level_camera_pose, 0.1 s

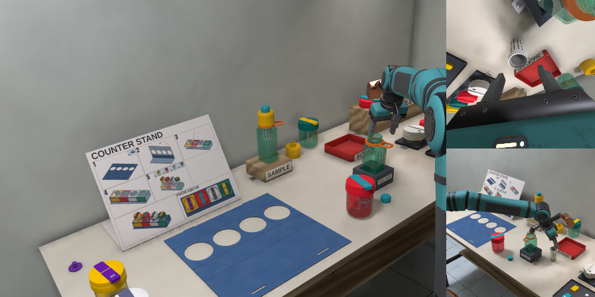R 495 605 1372, -6 93 36, -99 -1 -12, 69. Camera 1534, -4 41 91, 100 10 0
R624651593494593536401499488069

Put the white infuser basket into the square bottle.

R624654593494593536401500485069
